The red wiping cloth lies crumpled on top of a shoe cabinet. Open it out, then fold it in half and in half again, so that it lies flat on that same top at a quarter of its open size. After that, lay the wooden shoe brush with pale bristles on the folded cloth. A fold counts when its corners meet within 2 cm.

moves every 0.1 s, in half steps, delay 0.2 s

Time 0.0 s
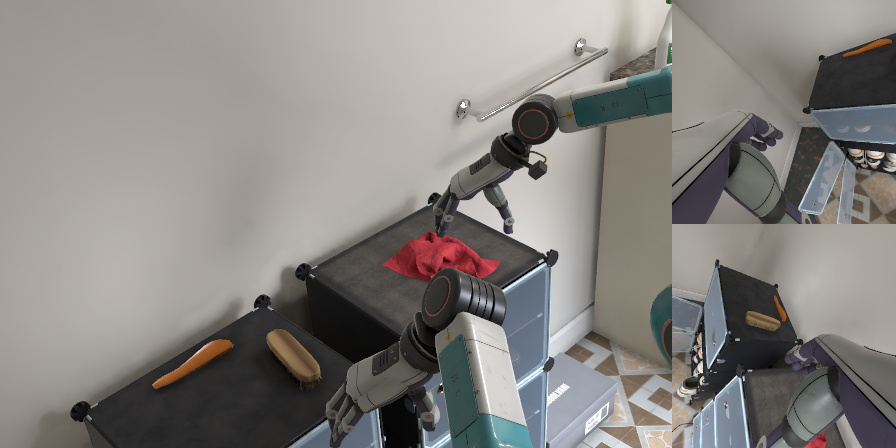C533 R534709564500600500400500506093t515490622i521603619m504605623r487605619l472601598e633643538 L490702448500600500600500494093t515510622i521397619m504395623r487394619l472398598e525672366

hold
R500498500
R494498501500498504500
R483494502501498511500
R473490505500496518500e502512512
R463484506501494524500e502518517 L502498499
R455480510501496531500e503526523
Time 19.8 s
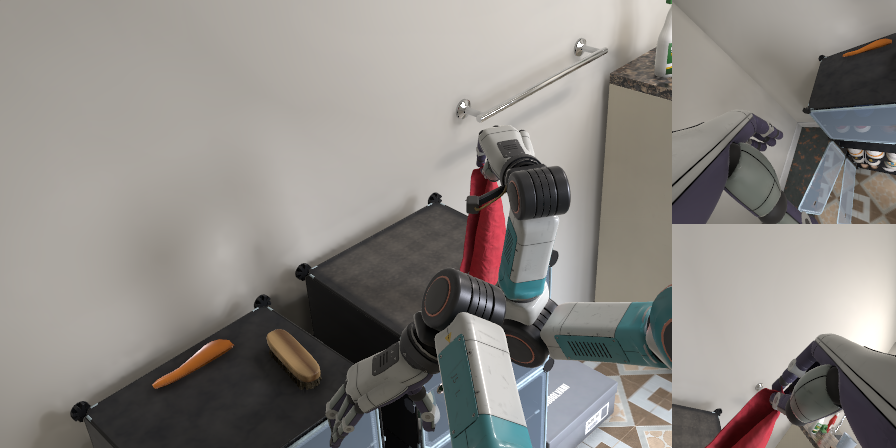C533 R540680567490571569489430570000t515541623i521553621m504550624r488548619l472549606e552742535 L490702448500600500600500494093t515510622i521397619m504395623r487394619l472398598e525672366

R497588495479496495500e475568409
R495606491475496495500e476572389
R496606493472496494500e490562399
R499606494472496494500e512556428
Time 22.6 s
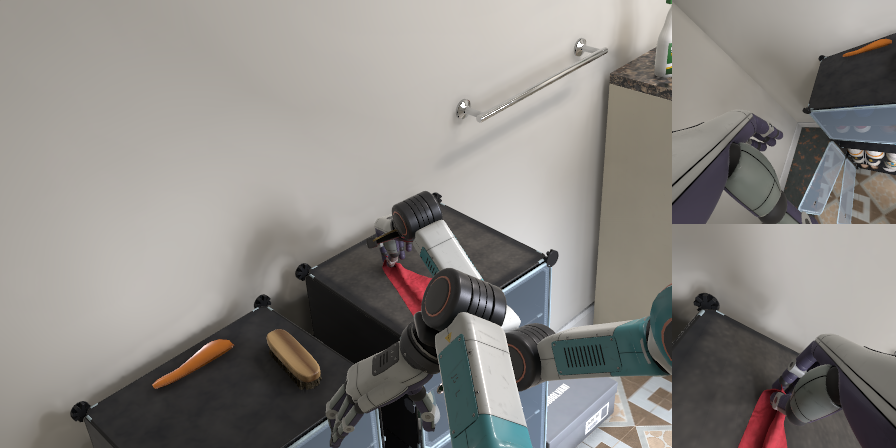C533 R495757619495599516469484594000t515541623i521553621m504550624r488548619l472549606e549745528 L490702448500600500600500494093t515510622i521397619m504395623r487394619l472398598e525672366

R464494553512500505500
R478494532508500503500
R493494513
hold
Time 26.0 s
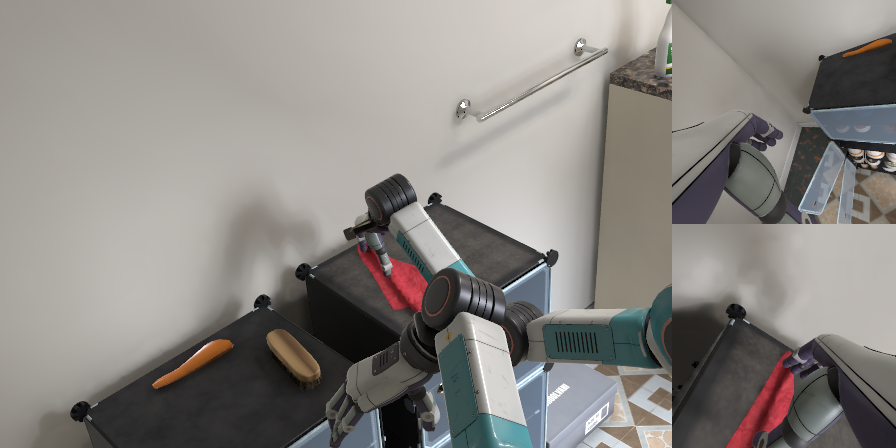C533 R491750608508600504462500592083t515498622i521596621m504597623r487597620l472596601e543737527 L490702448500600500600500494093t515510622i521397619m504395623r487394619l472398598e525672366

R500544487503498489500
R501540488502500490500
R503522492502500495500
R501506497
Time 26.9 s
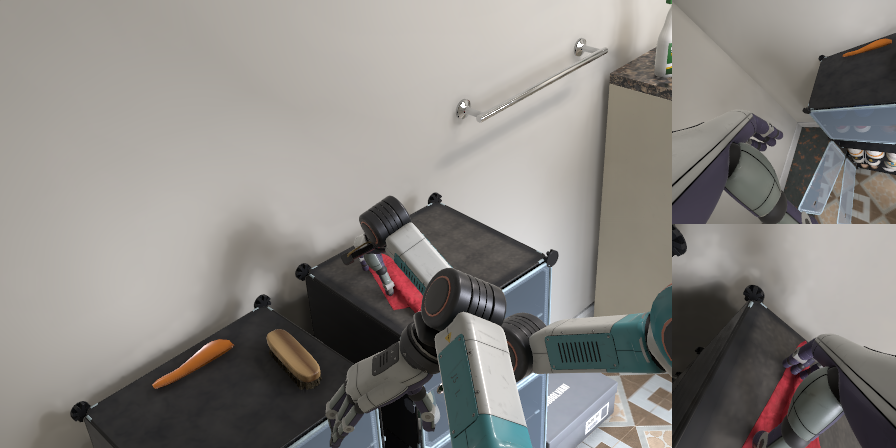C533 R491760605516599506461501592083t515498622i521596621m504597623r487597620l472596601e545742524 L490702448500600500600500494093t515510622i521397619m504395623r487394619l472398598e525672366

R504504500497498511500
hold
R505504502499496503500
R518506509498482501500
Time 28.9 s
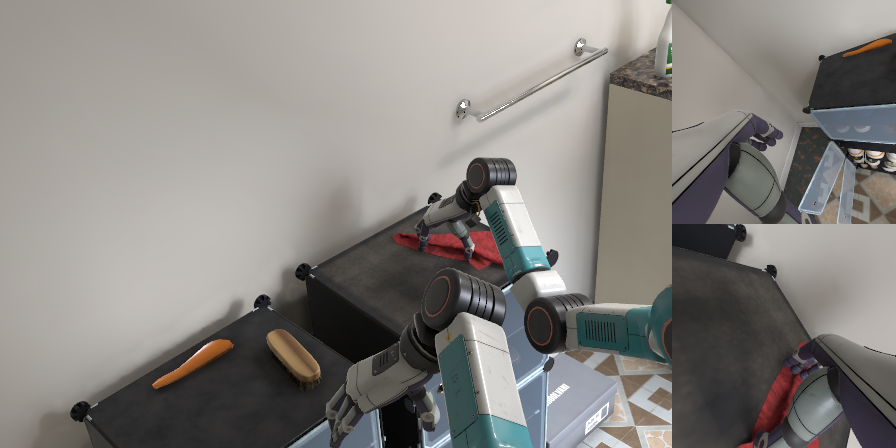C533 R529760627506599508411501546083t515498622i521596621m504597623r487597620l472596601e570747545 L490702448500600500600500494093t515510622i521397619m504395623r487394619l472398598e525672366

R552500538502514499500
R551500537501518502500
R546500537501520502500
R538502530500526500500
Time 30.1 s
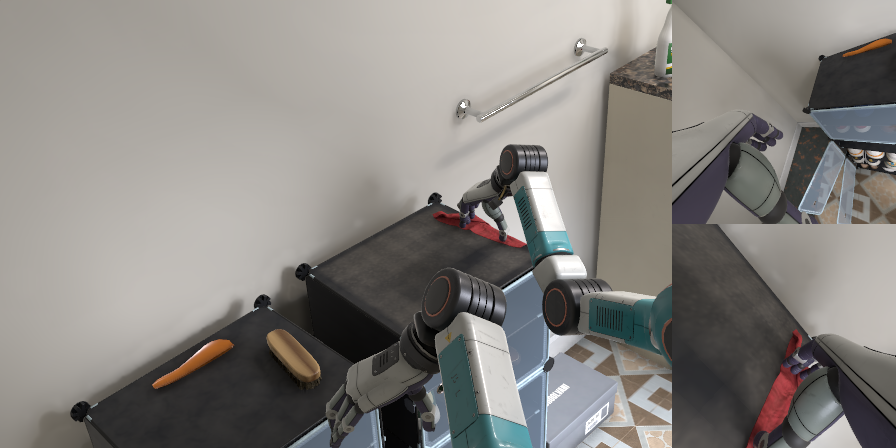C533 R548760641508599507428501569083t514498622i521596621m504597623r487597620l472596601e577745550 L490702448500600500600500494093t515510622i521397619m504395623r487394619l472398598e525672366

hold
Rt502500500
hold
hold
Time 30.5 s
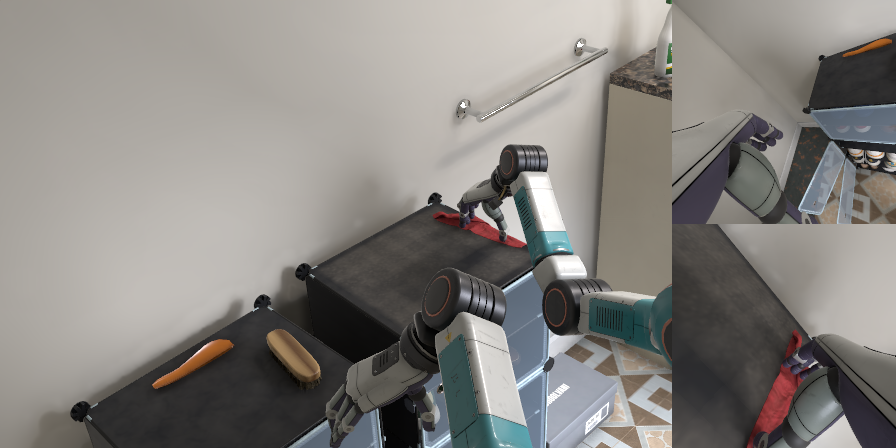C533 R548760641508599507428501569083t514498622i521596621m504597623r487597620l472596601e577745550 L490702448500600500600500494093t515510622i521397619m504395623r487394619l472398598e525672366

hold
hold
hold
hold
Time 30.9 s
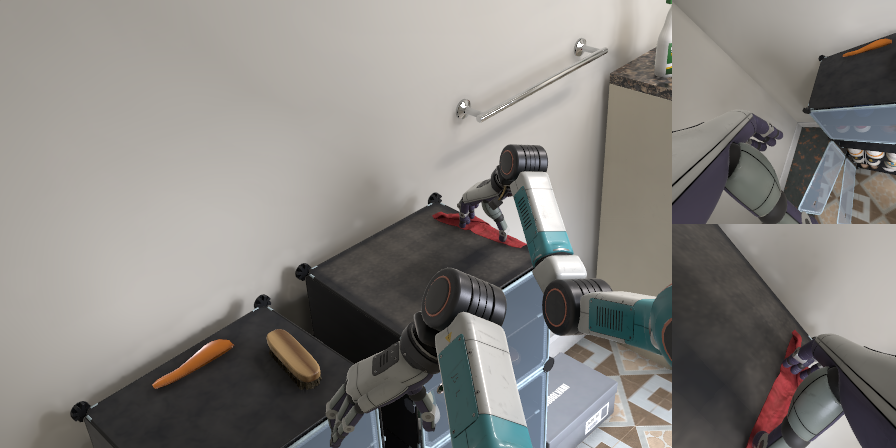C533 R548760641508599507428501569083t515498622i521596621m504597623r487597620l472596601e577745550 L490702448500600500600500494093t515510622i521397619m504395623r487394619l472398598e525672366

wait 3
R500502500
R500504500
R501504502500506500500
R501506502502514499500
R501506502504518495500
R501506502504518495500
R501506502504518498500t503500501
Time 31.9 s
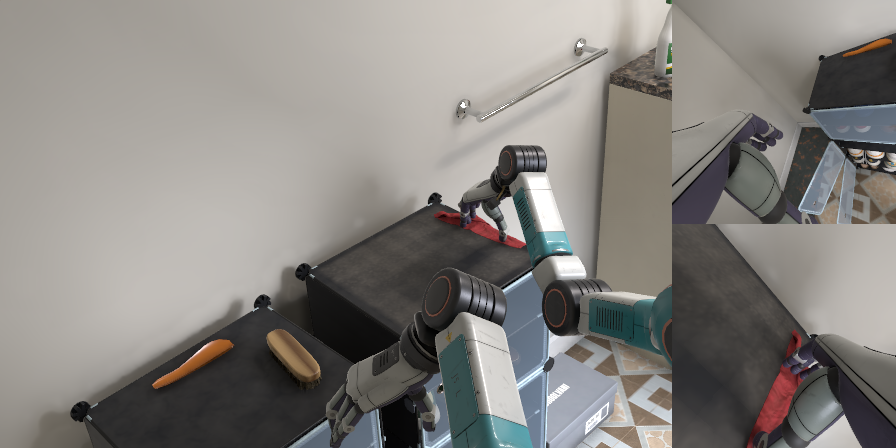C533 R548760641510599507433501574084t514498622i521596621m504597623r487597620l472596601e576746549 L490702448500600500600500494093t515510622i521397619m504395623r487394619l472398598e525672366

R501508502504518498500
R500508500503512496500t504501501
hold
Rt505501500
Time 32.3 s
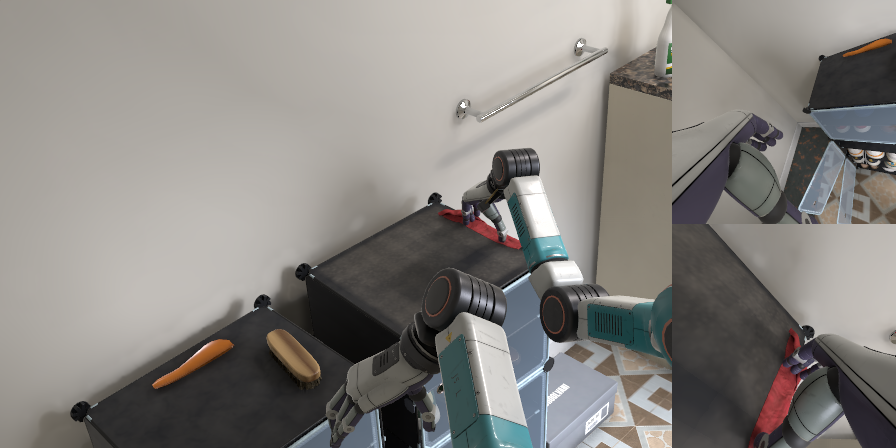C533 R549760642514599509443501582084t513497622i521596621m504597623r487597620l472596601e575747548 L490702448500600500600500494093t515510622i521397619m504395623r487394619l472398598e525672366

Rt506501500
Ri499500500
hold
Rt506502500
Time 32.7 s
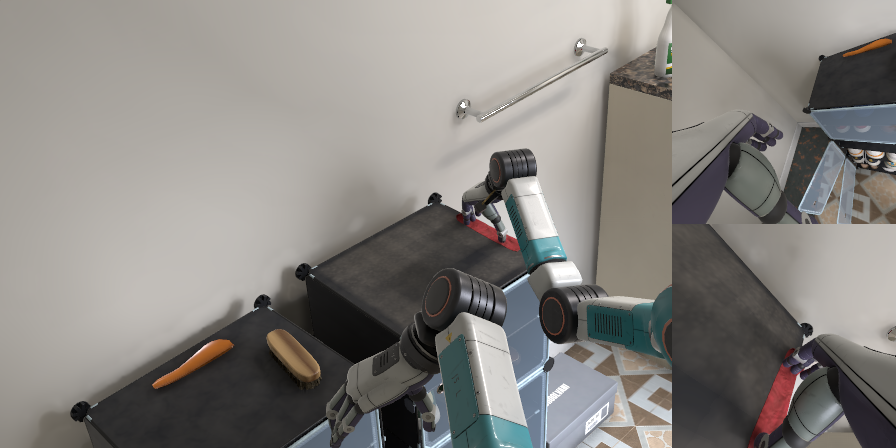C533 R549760642515599509443501582084t514498622i521597621m504597623r487597620l472596601e575747548 L490702448500600500600500494093t515510622i521397619m504395623r487394619l472398598e525672366

hold
hold
Rt506501500i501500500
hold
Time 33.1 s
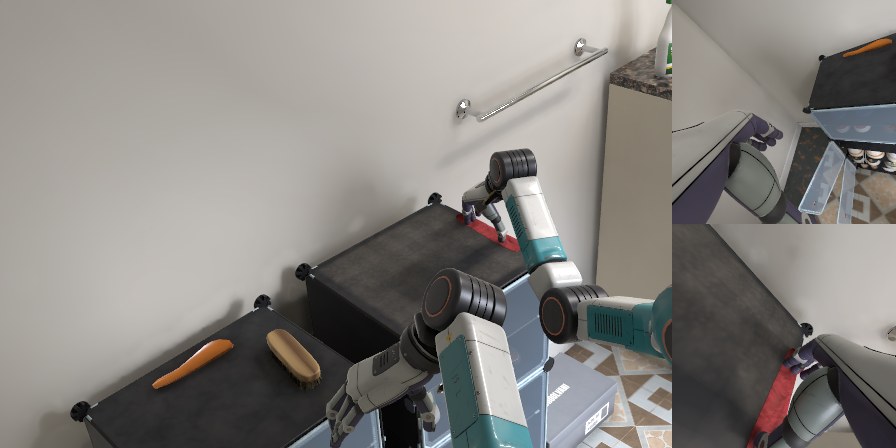C533 R549760642515599508443501582083t515498622i520597621m504597623r487597620l472596601e575747548 L490702448500600500600500494093t515510622i521397619m504395623r487394619l472398598e525672366

Ri501499500
Rt505501501
hold
Rt504503501i500501500m500496500l500501499
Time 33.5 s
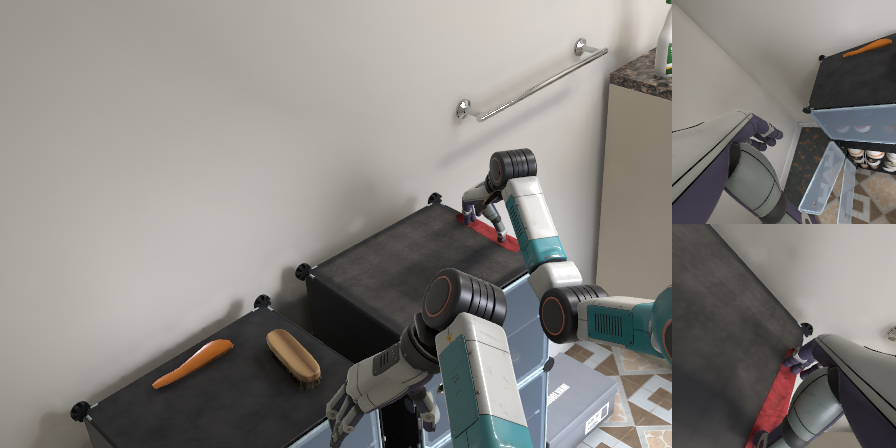C533 R549760642515599508443501582083t515498622i521597621m504597623r487597620l472596601e575747548 L490702448500600500600500494093t515510622i521397619m504395623r487394619l472398598e525672366

Rt501510500i500498501m500494500r500497500l500499501
Rt500512500i500497501r500494500l500496502
Rt500511500r500494500l500494503
Rt501506500i500499500
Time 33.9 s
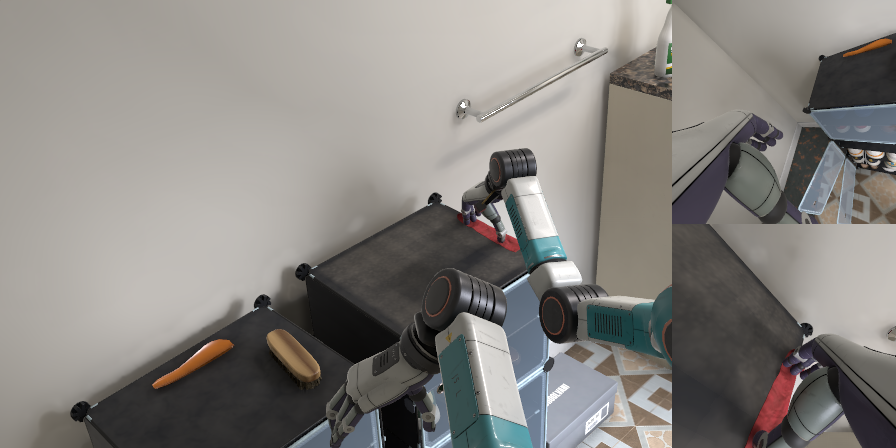C533 R549760642515599508443502582079t515500622i521596621m504593623r487595620l472596601e575747548 L490702448500600500600500494093t515510622i521397619m504395623r487394619l472398598e525672366

Rr500498500l500497501
Rt501502501
Rt501504501i500498501m500498500r500498500
Rm500497500r500496500l500498501
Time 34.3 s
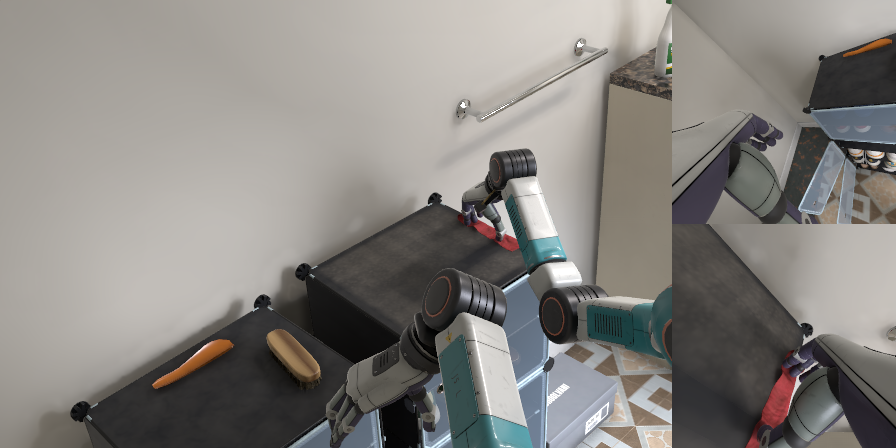C533 R549760642515599508444501583074t514504622i521596621m504591623r487590620l472590604e575747548 L490702448500600500600500494093t515510622i521397619m504395623r487394619l472398598e525672366

hold
hold
R500508500501500502500
hold
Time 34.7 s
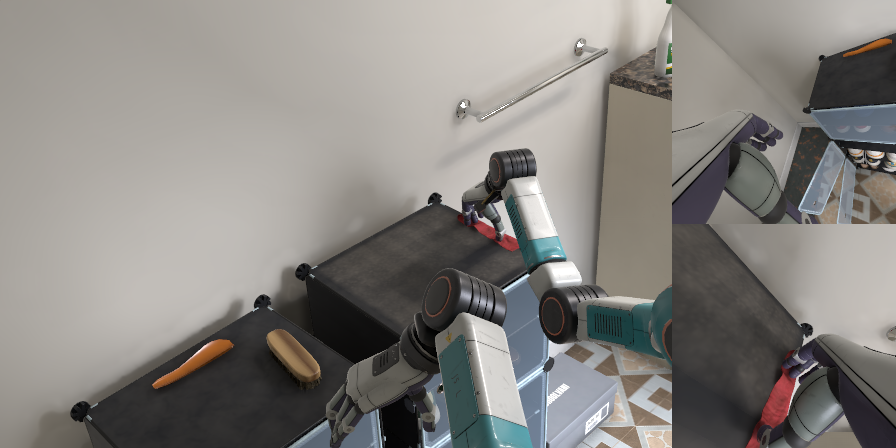C533 R549760642515599508444501583072t513504622i521595622m504589623r487587620l472588605e575747548 L490702448500600500600500494093t515510622i521397619m504395623r487394619l472398598e525672366

hold
Rt502503500
hold
hold
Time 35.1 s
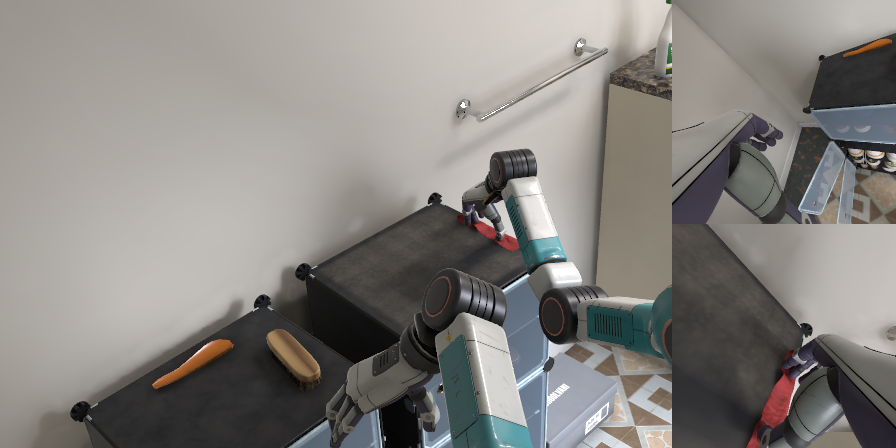C533 R549760642514599508444501583071t513505622i521594622m504589623r487586620l472588605e575747548 L490702448500600500600500494093t515510622i521397619m504395623r487394619l472398598e525672366

hold
R496508500500498500500
R486510491500492500500
R475510482501488502500
R470510477501486502500
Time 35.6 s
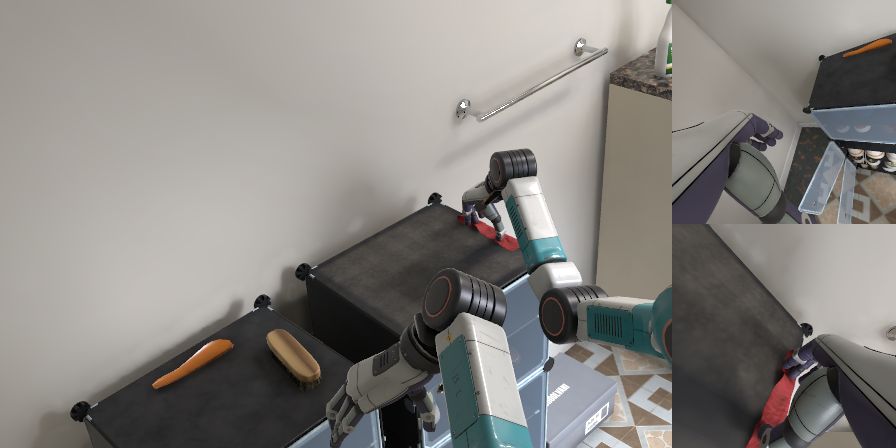C533 R548760641514599508443501582070t513506622i521594622m504589623r487586620l472588605e575747548 L490702448500600500600500494093t515510622i521397619m504395623r487394619l472398598e525672366

R469512476501488502500
R467512472499492503500
R462514466498494501500
R456514460
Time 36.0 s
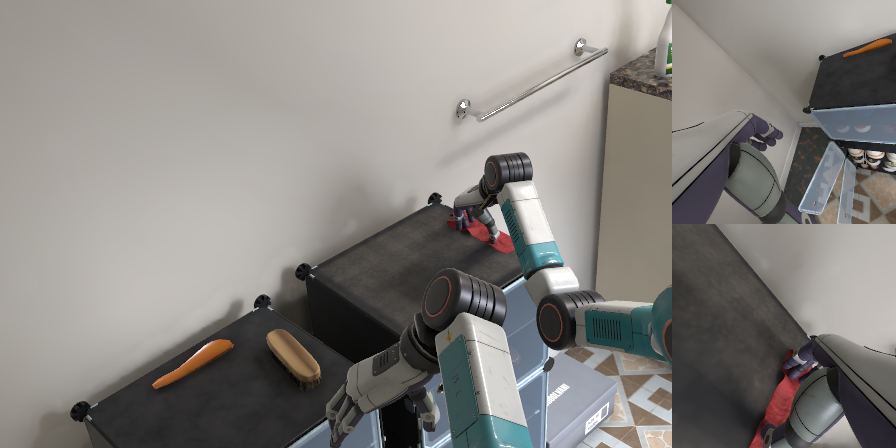C533 R543760637513599511436500577069t510507621i521594622m504589623r487586620l472588605e572749545 L490702448500600500600500494093t515510622i521397619m504395623r487394619l472398598e525672366

R452516455500500500500
R448516453498502501500
R447518451498502501500
R449518450499502503500
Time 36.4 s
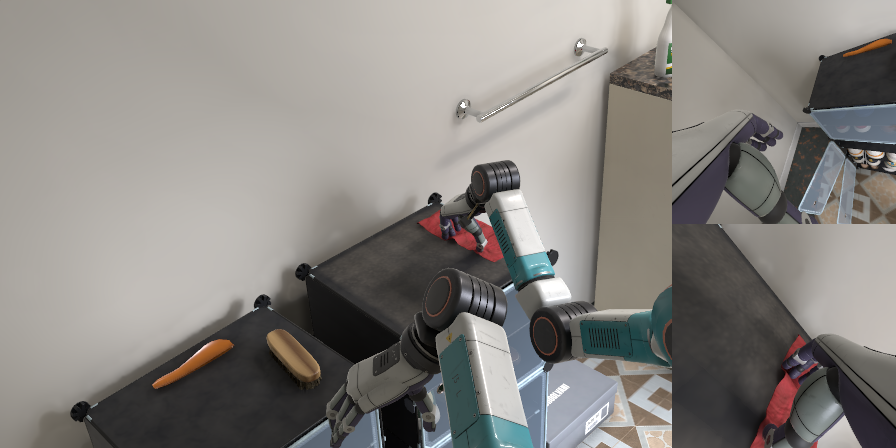C533 R532761627513599510435501576068t508508621i520594622m504589623r487586620l472588605e568752540 L490702448500600500600500494093t515510622i521397619m504395623r487394619l472398598e525672366

R449520450498502501500
R447520451498502501500
R447520451498502501500
R447520451
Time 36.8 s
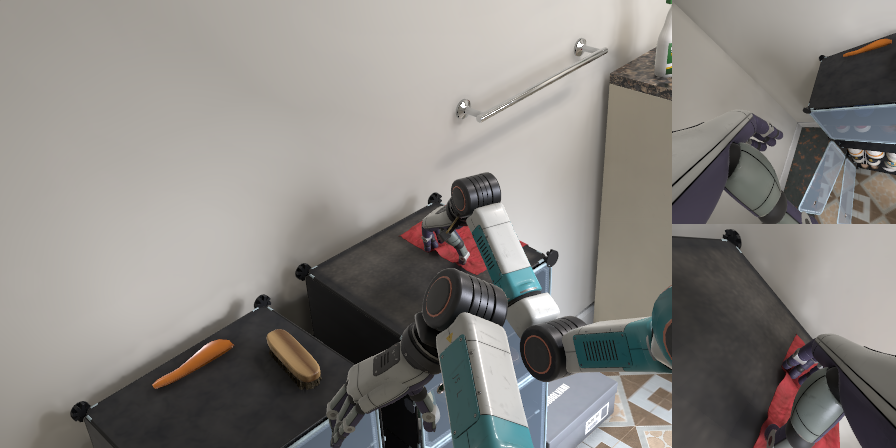C533 R523761619513599511436500577068t507508621i520594622m504589623r487586620l472588605e563755533 L490702448500600500600500494093t515510622i521397619m504395623r487394619l472398598e525672366

R449520450498502501500
R449520450
R447520451498502501500
R447520451
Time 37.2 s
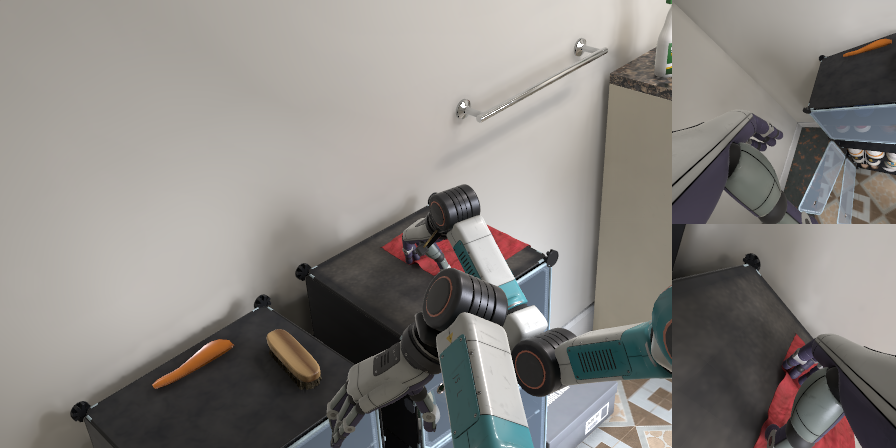C533 R513761609513599511438500578068t506508621i520594622m504589623r487586620l472588605e558756527 L490702448500600500600500494093t515510622i521397619m504395623r487394619l472398598e525672366

R451520453498502501500
R456520460
R461520464
R462520466
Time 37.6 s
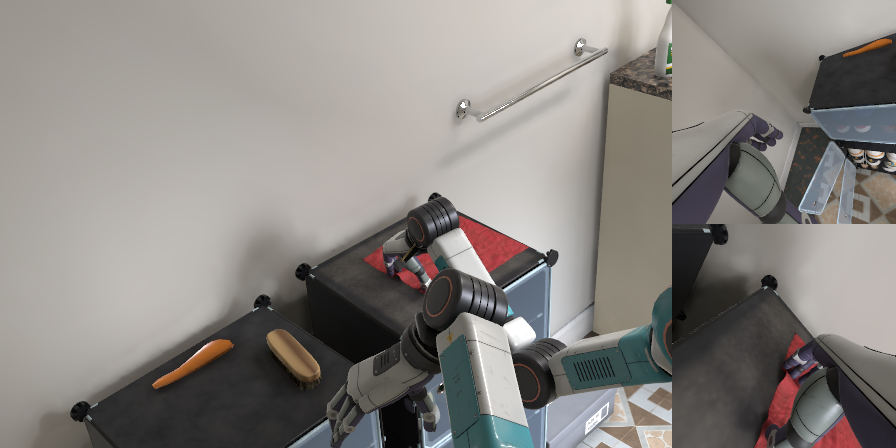C533 R503761600513599510439500579068t506508621i520594622m504589623r487586620l472588605e553756522 L490702448500600500600500494093t515510622i521397619m504395623r487394619l472398598e525672366

R466518470
R479518482
hold
hold
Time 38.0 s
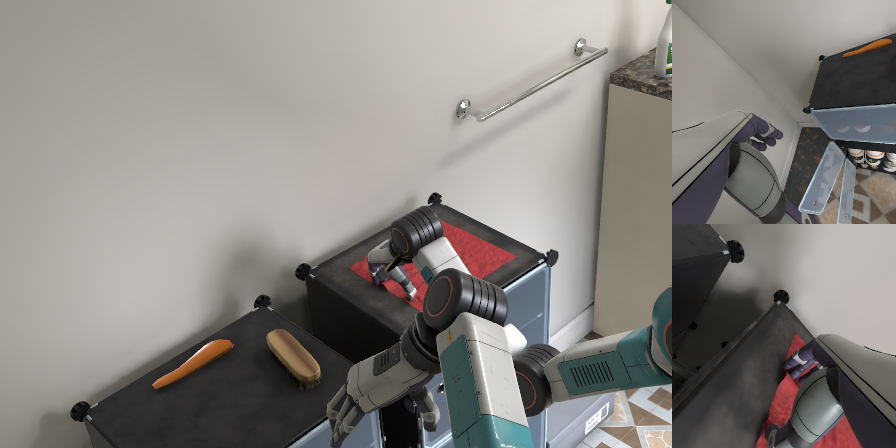C533 R496761594513599510439500579068t507508621i520594622m504589623r487586620l472588605e551755519 L490702448500600500600500494093t515510622i521397619m504395623r487394619l472398598e525672366

hold
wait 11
R499518494t508498501i501500500m500502500r500501500l500501500
R503518492t508494501i501502499m500505500r500506500l500505498
R503518489t508489501i501503499m500508500r500510500l500508497
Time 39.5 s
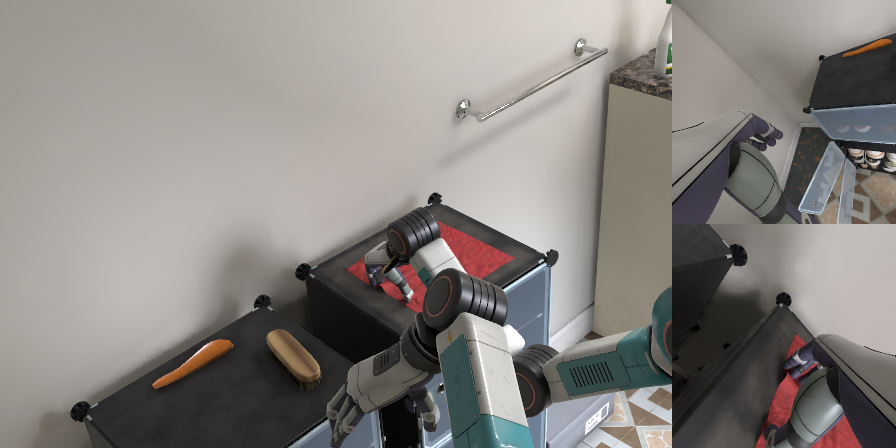C533 R496761594513599510439500579068t507508621i520594622m504589623r487586620l472588605e551755518 L490702448500600500600500494093t515510622i521397619m504395623r487394619l472398598e525672366

R503516489t507488501m500508500r500510500l500508497
R504516491t509486501i500502500r500507500
R505512493t510488501
R503494494t511489500
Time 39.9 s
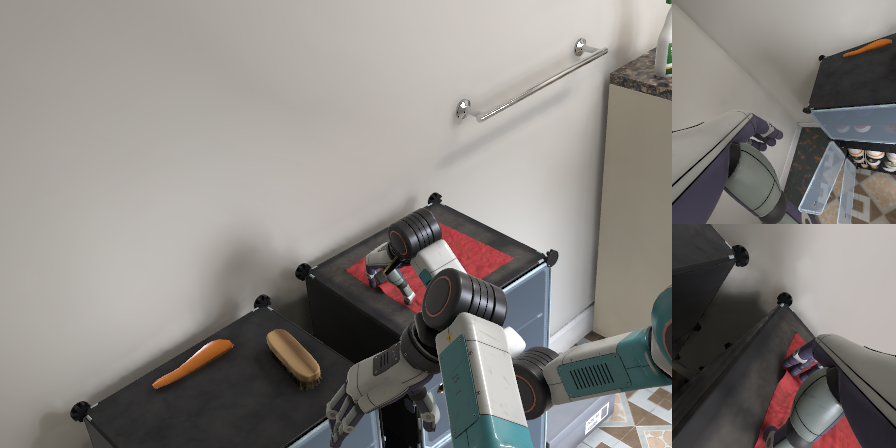C533 R497761592513599510439500579081t509502621i521598621m504598623r487598620l472596601e551756518 L490702448500600500600500494093t515510622i521397619m504395623r487394619l472398598e525672366

R502472499t510492500
R497456508500496504500t504498500
R493454517495490507500t497503500
R484470533490484512500t496505500
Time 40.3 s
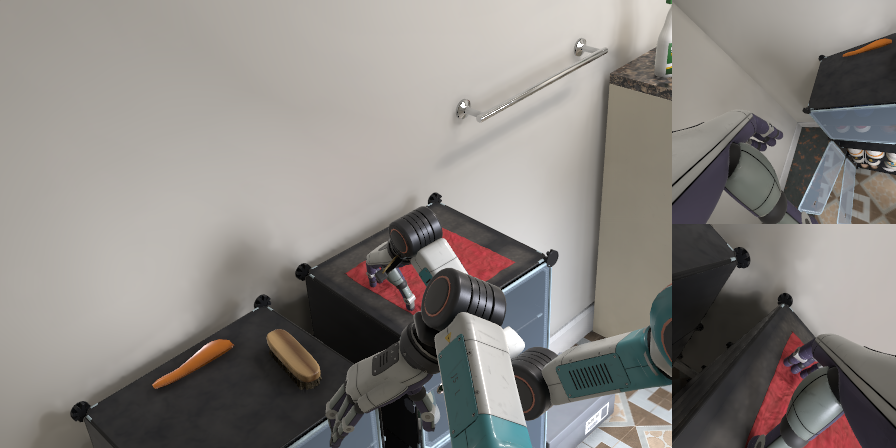C533 R497757592513599509439501579092t519491622i521598621m504598623r487599620l472597601e550754519 L490702448500600500600500494093t515510622i521397619m504395623r487394619l472398598e525672366

R474482550488476515500t496502500i500498500m500498500l500499501
R472492555487472514500t498504500i500495501m500495500r500496500l500496502
R473496552489470510500t499506500i500492502m500491500r500493500l500493503
R472500551497468506500t500509500i500493502m500490500r500490500l500492503
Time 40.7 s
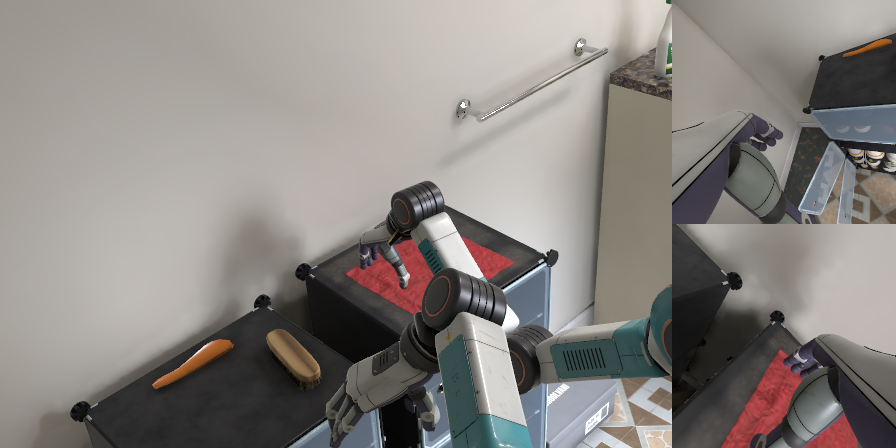C533 R492751600504600503428501569087t515495622i521597621m504597623r487599620l472596601e548743528 L490702448500600500600500494093t515510622i521397619m504395623r487394619l472398598e525672366

R473502548499468503500t500511500i500492501m500489500r500490499l501491503
R475504547501468502500t500511500i500491501m500489500r500490499l501491503
R478504543501470502500t500510500i500490500m500489500r500490500l500492502
R486504525501482502500t500508500i500489500m500489500r500490500l500492502
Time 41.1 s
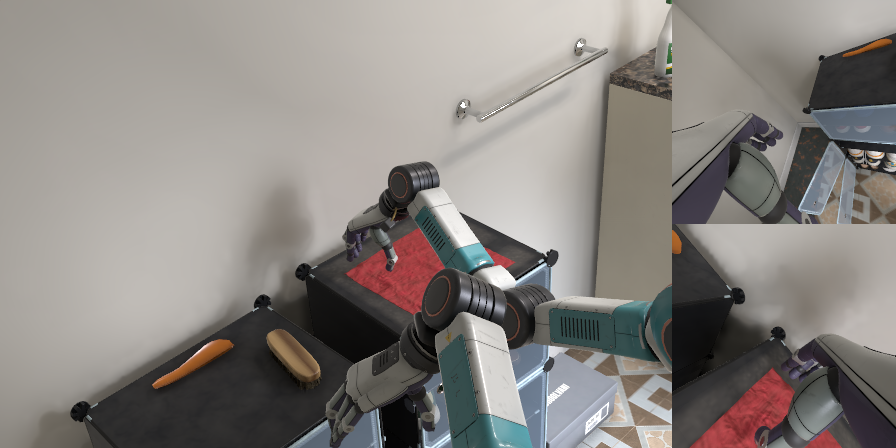C533 R485752612500600499412501547061t515508622i521586623m504583623r487586619l472585606e550728540 L490702448500600500600500494093t515510622i521397619m504395623r487394619l472398598e525672366

Rt500507500i500491500m500489500r500489500l500491501
Rt500507500i500491500m500495500r500490500l500491501
Rt500507500i500495500m500496500r500495500l500496500
Rt500507500i500495500r500497500l500497500
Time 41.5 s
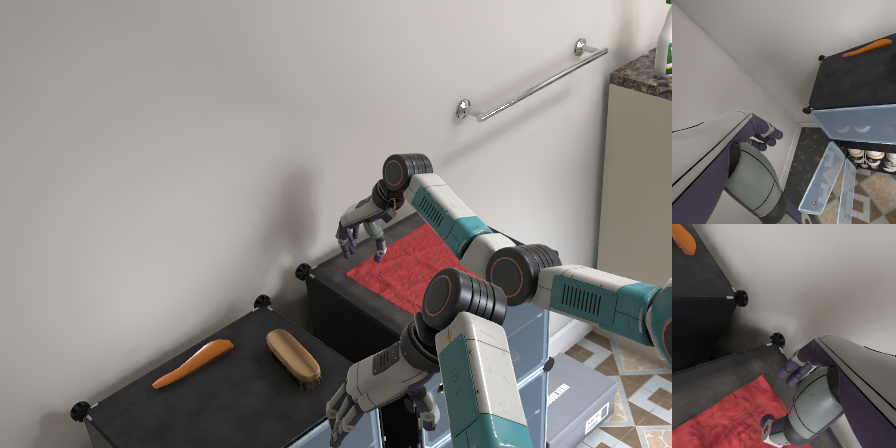C533 R483752616500600499408500540041t515517622i521575623m504571623r487574619l472575607e552721544 L490702448500600500600500494093t515510622i521397619m504395623r487394619l472398598e525672366

Rt500501500i500498500m500499500
Rt501509497i500492499m500496499
Rt500501500i500499500m500499500
R501506497500494500500t500503500
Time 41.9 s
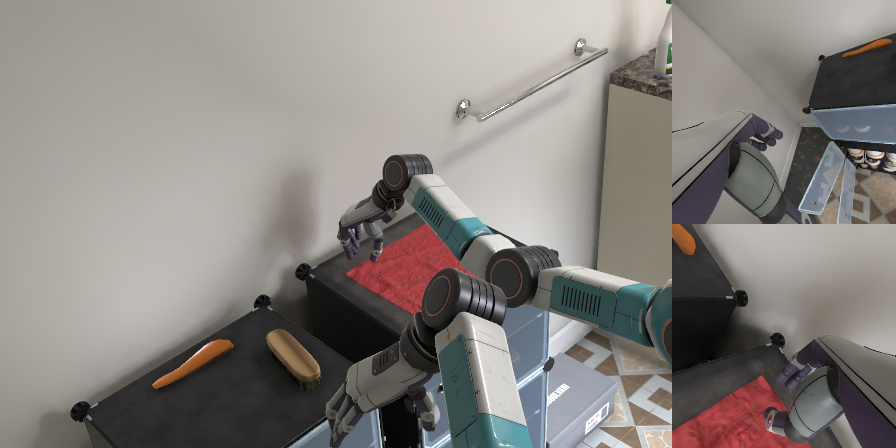C533 R483752616500600499408500540031t515522622i521569623m504569623r487570619l472571608e552721544 L490702448500600500600500494093t515510622i521397619m504395623r487394619l472398598e525672366

R499514494500488500500t500507499i500497500m500499500
R496520493502486499500t499501500i500501500m500501500
R496522493502486499500
R497520490500486500500
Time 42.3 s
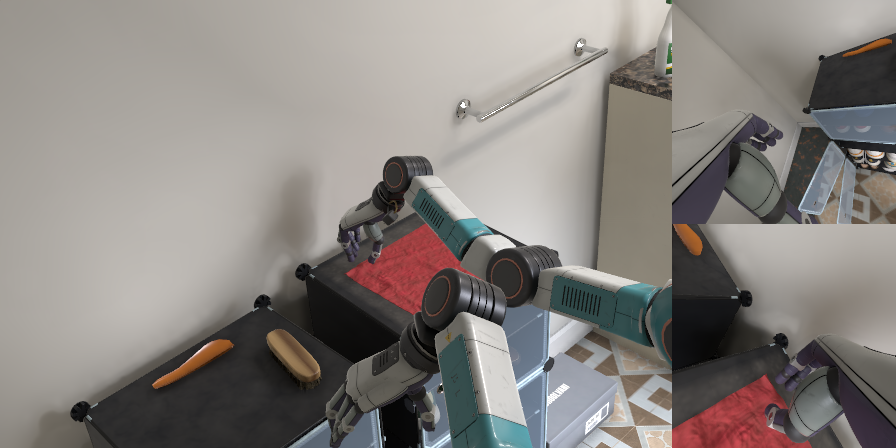C533 R483754615500600499406500534022t516529621i521566623m504567623r487569619l472571608e552721544 L490702448500600500600500494093t515510622i521397619m504395623r487394619l472398598e525672366

R498520492500486500500
R497514495500488500500
R499504498
hold
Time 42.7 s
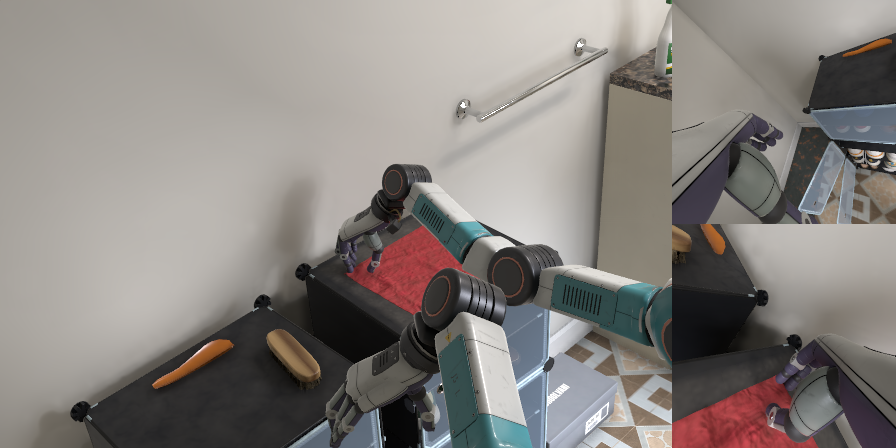C533 R482759613500600500403500524026t515527621i521568623m504568623r487569619l472571608e553720545 L490702448500600500600500494093t515510622i521397619m504395623r487394619l472398598e525672366

hold
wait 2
R502502499i500499500l500498500
R502504499t500503500i500496500m500496500r500496500l500495500
Rt500504501i500495500m500495500r500495500l500495500
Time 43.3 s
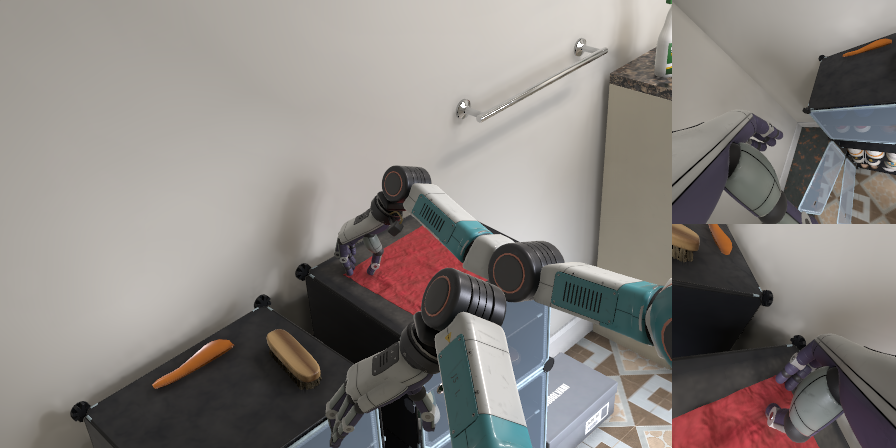C533 R482760613500600500403500523026t515527621i521568623m504568623r487569619l472571608e553720545 L490702448500600500600500494093t515510622i521397619m504395623r487394619l472398598e525672366

Rr500495500
R500502500t500504500m500497500r500497500
R500504500t501505498i500496499r500495500l500496500
Rt501511496i500493498m500497499r500493500l500493500
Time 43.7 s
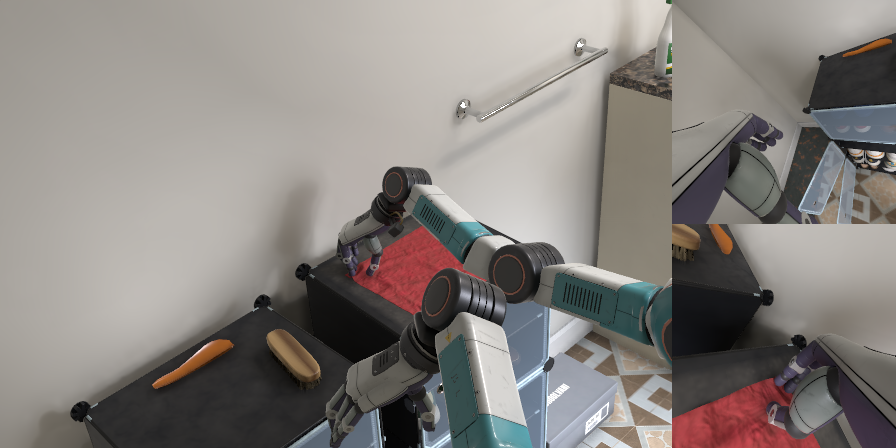C533 R482760613500600500403500523018t515530622i521563623m504564623r487564619l472566608e553720545 L490702448500600500600500494093t515510622i521397619m504395623r487394619l472398598e525672366

R500504500t501513495i500491498m500496499
hold
R502504499
Rt500502500m500499500r500497500l501497500
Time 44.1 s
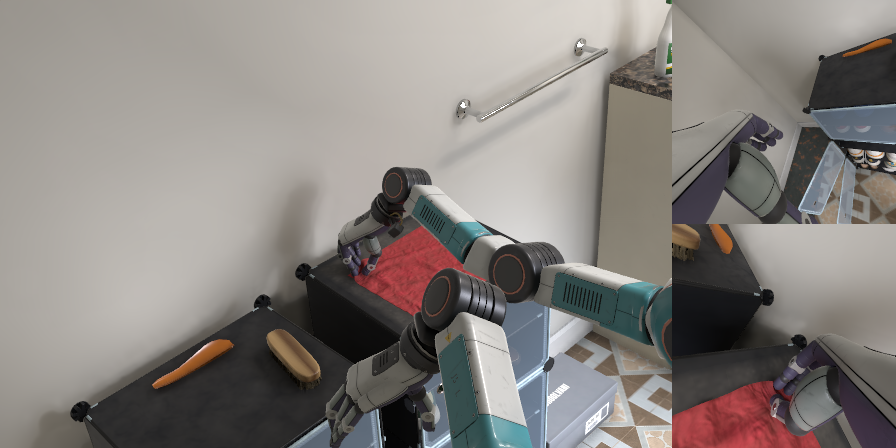C533 R482760613500600500403500523001t516542618i521555621m504559621r487558619l472559608e553720545 L490702448500600500600500494093t515510622i521397619m504395623r487394619l472398598e525672366

Rt500499502i500499500m500499501
R500504500t500497502r500496500l500497500
Rt500496502i500501500l500498500
R502506499t500498502i500499500r500498500l500498500
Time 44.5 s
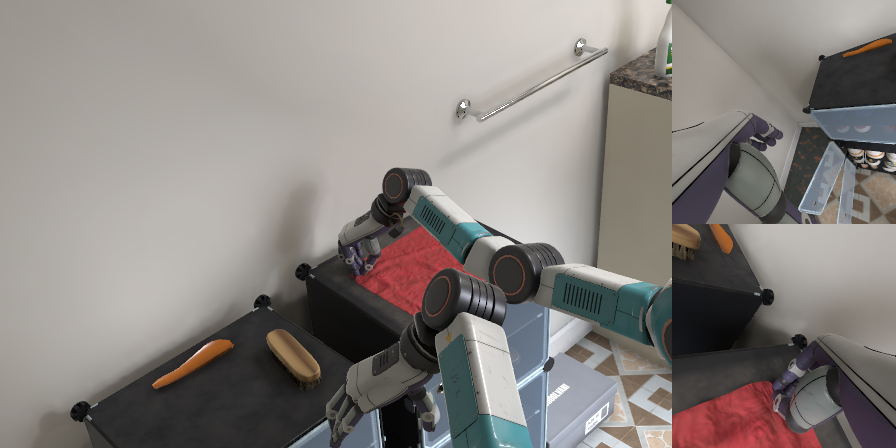C533 R482760613500600500403500523000t516542619i521555621m504557621r487555619l473556607e553720545 L490702448500600500600500494093t515510622i521397619m504395623r487394619l472398598e525672366

Rt500504499i500497499m500499500
Rt501510497i500494498m500498500r500499500l500499500
Rt501510496i500494498m500497500r500499500l500499500
R500504500r500499500
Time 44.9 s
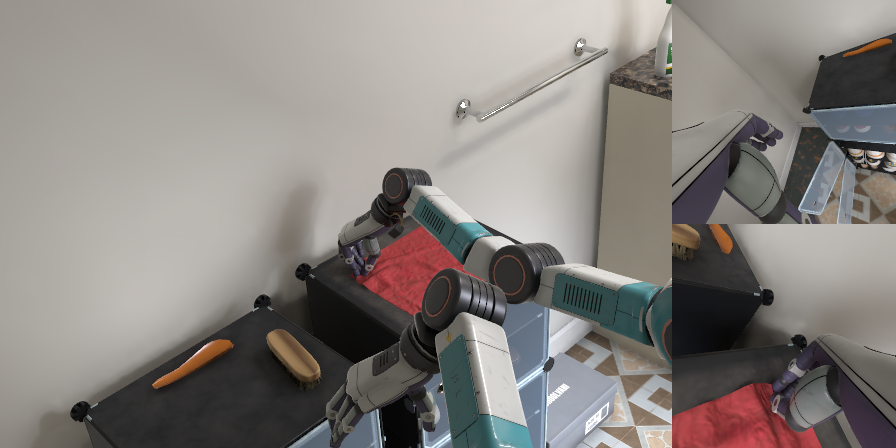C533 R482760613500600500403500523000t516542620i521553621m504555621r487552619l472554607e553720545 L490702448500600500600500494093t515510622i521397619m504395623r487394619l472398598e525672366

Rt501508497r500498500l500499500
Rt501508497i499494498m500500501l500499500
Ri499493498l500498500
Rt501509496m500499500r500499500
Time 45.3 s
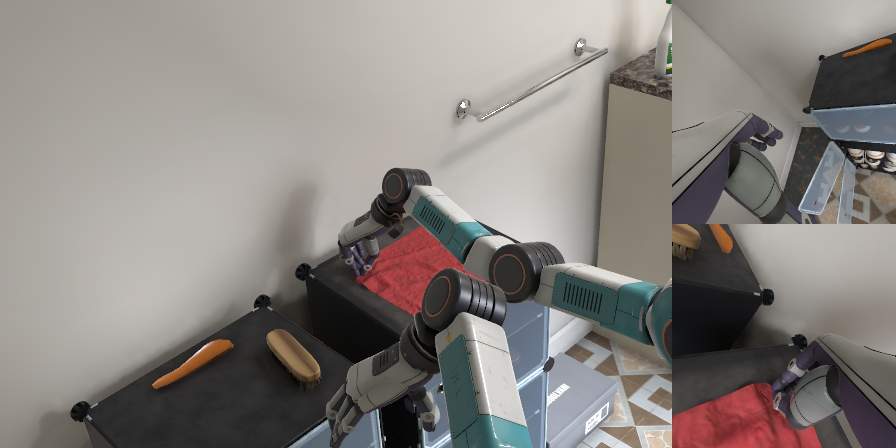C533 R482761613500600500403500523000t516544619i521554621m504552621r487550619l472553607e553720545 L490702448500600500600500494093t515510622i521397619m504395623r487394619l472398598e525672366

R502504499r500499500
R500498500
R505488497
R511476494
R512468494
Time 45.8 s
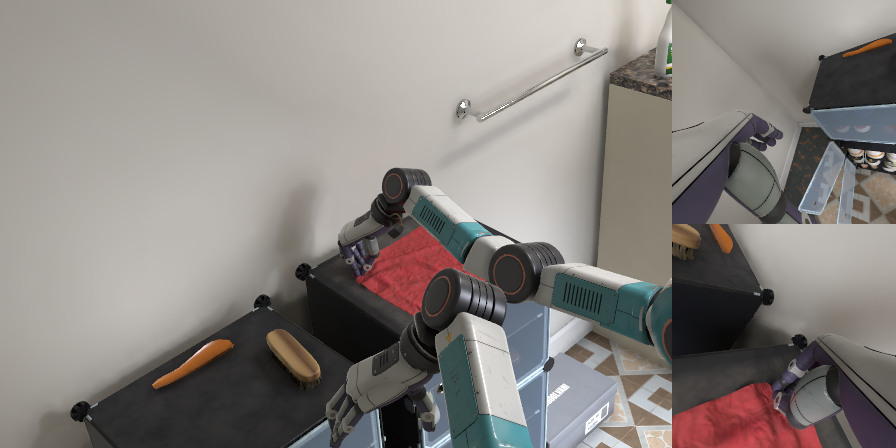C533 R482760613500600500403500523000t515544619i521553621m504552621r487549619l472551606e553720545 L490702448500600500600500494093t515510622i521397619m504395623r487394619l472398598e525672366

R513466495m500499500
R509478495
hold
Ri499493498r500502500l500501500
